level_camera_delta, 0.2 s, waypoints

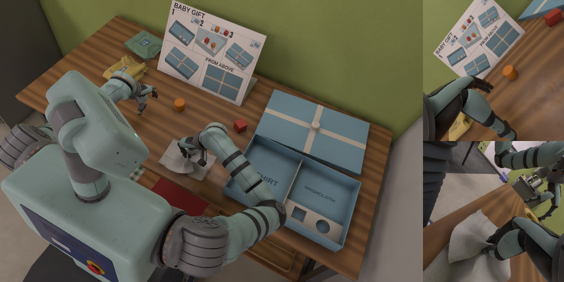R -28 963 574, 0 100 0, -87 0 49, 0, tips 12 30 105, 18 40 105, 5 41 105. L -182 895 750, 0 100 -1, -47 -1 -88, 81, tips 13 11 103, 18 -89 104, 4 -90 106. Base. Camera 994, 5 83 55, 100 -7 0

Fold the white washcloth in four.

R500488501500500500500t503524490i497484492m500493496 L500500500t501500500i500500500m500500500 B500500500
